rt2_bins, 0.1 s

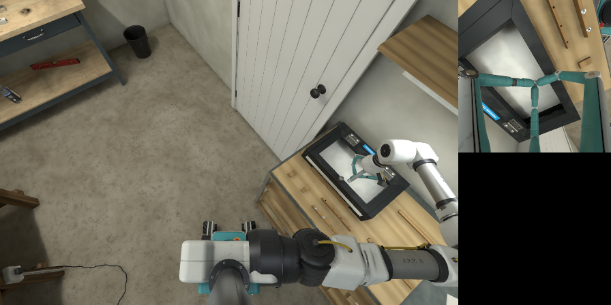R 348 -570 959, -1 1 -100, 43 91 1, 6, tips 0 -8 166, 9 6 167, -8 5 167. Base. Camera 37 -13 1946, 40 1 -92, 1 -100 -1

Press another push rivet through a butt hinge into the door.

0 145 125 128 128 128 128 244 128 128 128 128 128 128 128 128 128 128 128 128
